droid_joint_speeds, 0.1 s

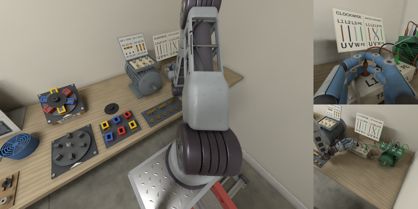R joints 35 54 128 -7 -94 87, 843 -345 89, 88 -47 4, -47 -88 4, 0, tips 19 -4 146, 18 5 146, -18 9 146, -18 -11 146. Torso joints 358. Base. Camera 293 148 524, 53 -35 -78, -55 -84 0

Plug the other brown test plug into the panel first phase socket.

[0.00, 0.00, 0.00, 0.00, 0.00, 0.00, 1.00, 0.004, -0.145, 0.075, 0.000, 0.175, 0.115, 0.000, 0.155, 0.105, 0.000, -0.155, 0.100, 0.000, 0.000, 0.000, 0.00]
